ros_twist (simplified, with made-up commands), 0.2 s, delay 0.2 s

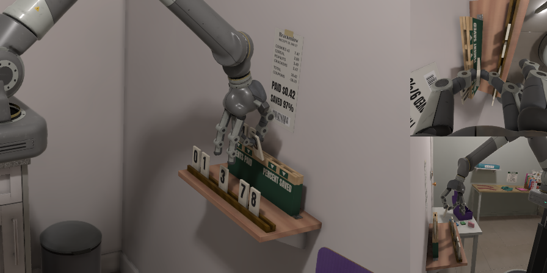R 723 -138 1099, 37 3 -93, -92 13 -37, 2, tips 0 -15 175, 30 95 176, 0 11 177, -30 101 173. Camera -416 -1458 1734, 56 75 -35, 82 -58 6

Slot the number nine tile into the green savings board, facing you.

twist: {linear: {x: 0.082, y: -0.015, z: -0.020}, angular: {x: 0.06, y: 0.27, z: 0.04}}
gripper: {position: 0.000}
thumb: {thumb_x: 0.000, thumb_y: 0.000, thumb_z: 0.000}
index: {index_x: 0.000, index_y: 0.000, index_z: 0.000}
middle: {middle_x: 0.000, middle_y: 0.000, middle_z: 0.000}
ring: {ring_x: 0.000, ring_y: 0.000, ring_z: 0.000}
